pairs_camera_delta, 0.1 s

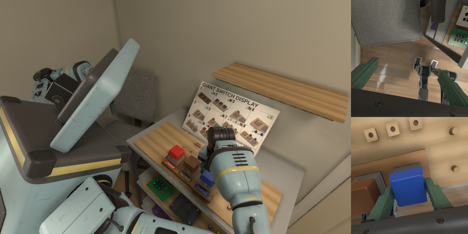R 136 231 645, -4 80 60, 74 43 -52, 56. L -386 -52 929, -5 80 60, 74 43 -52, 110. Base. Camera 658, 5 -80 -60

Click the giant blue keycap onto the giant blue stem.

R: position x=+0 y=+0 z=+0 grip=+9 | L: position x=+0 y=+0 z=+0 | base forward=+0 left=+0 turn_left=+0.0
